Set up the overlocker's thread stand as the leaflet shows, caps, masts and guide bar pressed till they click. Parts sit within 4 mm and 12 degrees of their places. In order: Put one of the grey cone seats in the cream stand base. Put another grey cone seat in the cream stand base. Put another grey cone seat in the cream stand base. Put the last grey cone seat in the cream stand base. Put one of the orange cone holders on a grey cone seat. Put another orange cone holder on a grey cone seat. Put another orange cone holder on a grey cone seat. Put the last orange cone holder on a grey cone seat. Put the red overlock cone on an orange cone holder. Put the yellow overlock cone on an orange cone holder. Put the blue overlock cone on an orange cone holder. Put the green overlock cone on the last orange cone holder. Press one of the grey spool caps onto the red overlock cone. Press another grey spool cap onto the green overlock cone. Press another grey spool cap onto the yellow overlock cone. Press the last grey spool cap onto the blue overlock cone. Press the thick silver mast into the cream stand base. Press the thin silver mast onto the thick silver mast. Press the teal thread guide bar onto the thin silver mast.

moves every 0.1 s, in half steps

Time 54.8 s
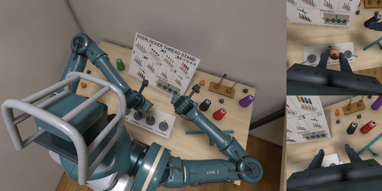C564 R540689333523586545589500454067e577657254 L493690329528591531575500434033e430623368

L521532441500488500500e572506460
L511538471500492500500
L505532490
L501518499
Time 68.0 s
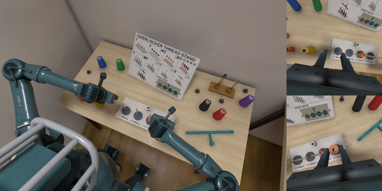C564 R515705314522587544589501453033e559667241 L446689341519592535589500453043e363626341

R500586500
R500588500
R499582499
R499564499e496522493
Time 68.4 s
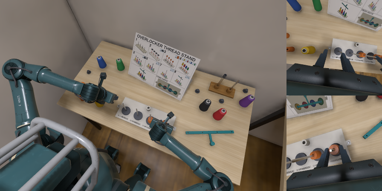C564 R515722314522587544588501453033e557675238 L446689341519592535589500453043e363626341

R499544499
R500522500
R500510500500500500511
hold
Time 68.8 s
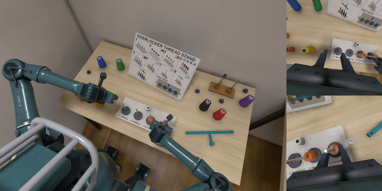C564 R515729314522587544588501453037e557677238 L446689341519592535589500453043e363627341

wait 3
R500500500
hold
hold
R500474500 L479500506500490500504
R500446500 L454504516501478499500
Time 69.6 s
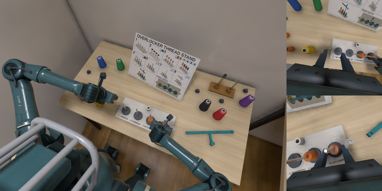C564 R515727314522587544588501453044e557677238 L444689342518592536590500456043e362627341

R500416500 L430520525504468499500
R500400500 L414540532504462499500
R501392501e508448514 L407550533504458499500e435534481
R504390499 L404552533504458499500
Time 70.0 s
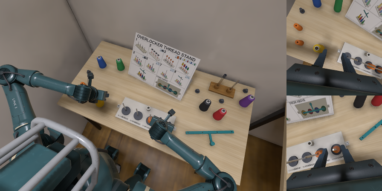C564 R515708314522587544589501454044e559669240 L428696348509590542598499480047e350633338

R512392489 L406550531504458502500
R520402478 L406552531504458502500
R535430459 L406552531504458502500
R545464443 L404552530504458502500
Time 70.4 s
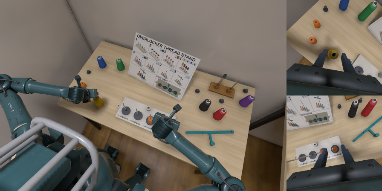C564 R519688309522587544589501454044e561659236 L408707355496589545599499510047e337642332

R544498447499500499500 L406550529506456503500
R531516463 L406550529506458503500
R515516481 L409550529504460502500
L419548525504462502500
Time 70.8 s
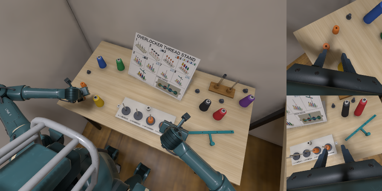C564 R526689300523587544589500454044e563659223 L389717361481588544592500539047e327649324

L442546517503470503500
L467540509503480503500
L487526504e503512506
L497514503
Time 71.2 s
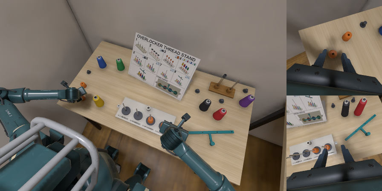C564 R526689300523587544589500454044e563659223 L381725363473586542585500553047e326652323

L500506500
L500502500500500500500
hold
L500500500
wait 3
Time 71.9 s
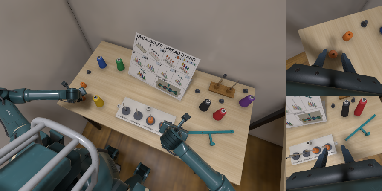C564 R526689300523587544589500454044e563659223 L380726363473587542585500553047e326653323

L501520501
L501540501
L500544500
L501534499499500499460
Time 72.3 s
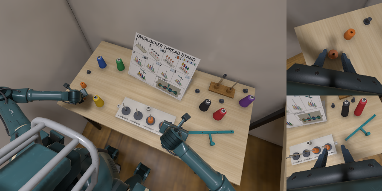C564 R526689300523587544589500454044e563659223 L381732364473586542585500553047e328654325

L501520499499500499460
L500508500500500500460
L500500500500500500463
L500500500
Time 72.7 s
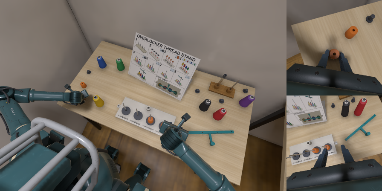C564 R526689300523587544589500454044e563659223 L381735363473587542584500554033e329654326

hold
hold
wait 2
L500474500500504500500
L503446500500510500500
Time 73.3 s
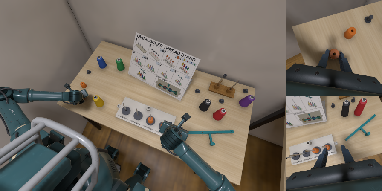C564 R526689301523587544589500454044e563659223 L381732364474587542586500552033e328654325

L511418497500520500500
L523406495500528500500
L541406488500532500500
L560414482500534500500
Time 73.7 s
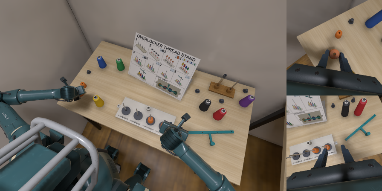C564 R526689300523587544589500454044e563659223 L387713362483587547594500534033e323652320

L580432477500534500500e527470532
L593448473500534500500
L600464469500534500500
L603476466500534500500
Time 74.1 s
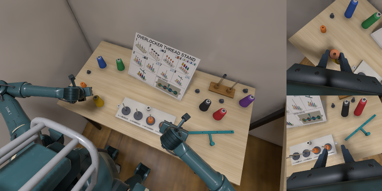C564 R526689300523587544589500454044e563659223 L406703356495587550600500510033e332646329

L604480465501534499500
L604480465501534499500e585462549
L606480466499534499500
L606478466500532500500
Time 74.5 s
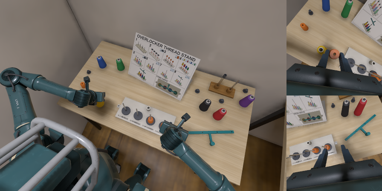C564 R526689300523587544589500454044e563659223 L428699348507587549599500485033e350639340

L604480465499532499500
L603480463500534500500
L600482466501534499500e584478516
L593486467500530497500e576480511
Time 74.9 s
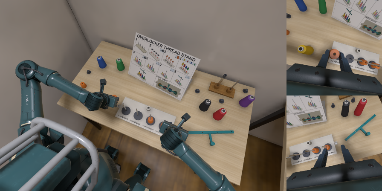C564 R526689300523587544589500454044e563659223 L447695342517586547594500465033e369634345

L569500476499522499500
L543516484500516500500
L520518495
L506512497
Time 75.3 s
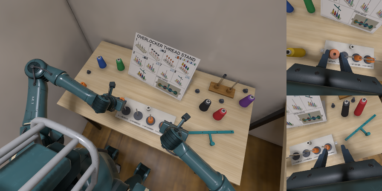C564 R526689300523587544589500454044e563659223 L457697338523586545589500454033e378634347

L500506500
L500504500500502500500
hold
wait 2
L497502500
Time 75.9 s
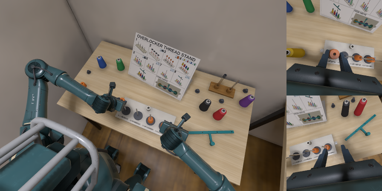C564 R526689300523587544589500454044e563659223 L457698338524586545588500453033e378635347

L496506501499500499500
L497516500
L499524499
L500538500
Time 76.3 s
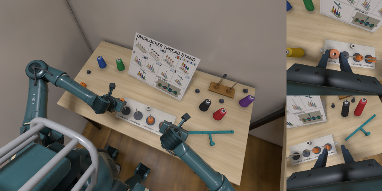C564 R526689300523587544589500454044e563659223 L457701338524587544589499453033e378637347

L500552500
L500574500e515536507
L500586500
L500590500
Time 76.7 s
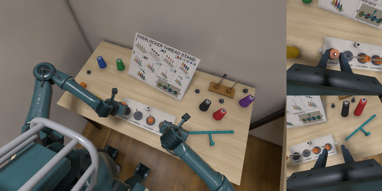C564 R526689300523587544589500454044e563659223 L457712338524587544589499453033e381644349

L499582501
L499564501500500500500
L499544501e511522500
L500524500
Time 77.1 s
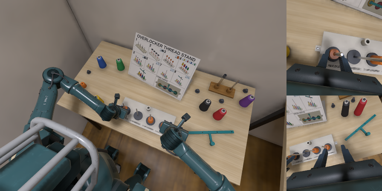C564 R526689300523587544589500454044e563659223 L457728338524587544588499453033e383653349

L500510500500500500510
hold
hold
L500500500
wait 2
